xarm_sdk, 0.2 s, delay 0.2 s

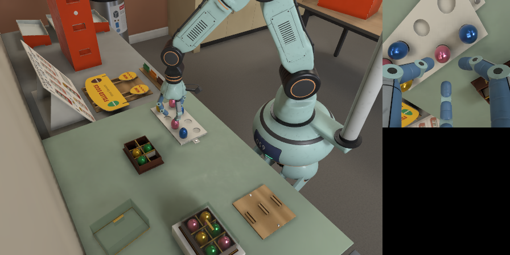R 329 -237 87, 1 0 -100, 94 35 1, 41, tips 0 -29 146, 25 14 146, -24 14 146. Base. Camera 759 506 800, -42 -61 -68, -84 55 3
arm.set_servo_cartesian([329.1, -237.3, 86.8, 179.1, 0.1, 110.6])
arm.set_gripper_position(245)
arm.move_thumb(0.0, -28.6, 146.4)
arm.move_index(25.1, 14.4, 146.3)
arm.move_middle(-24.3, 13.8, 146.3)
base.move(0.0, 0.0, 0.0)

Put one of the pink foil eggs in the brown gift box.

arm.set_servo_cartesian([321.2, -241.0, 75.8, 179.6, 0.3, 110.6])
arm.move_thumb(0.0, -28.7, 146.4)
arm.move_index(25.2, 14.5, 146.2)
arm.move_middle(-24.5, 13.8, 146.3)
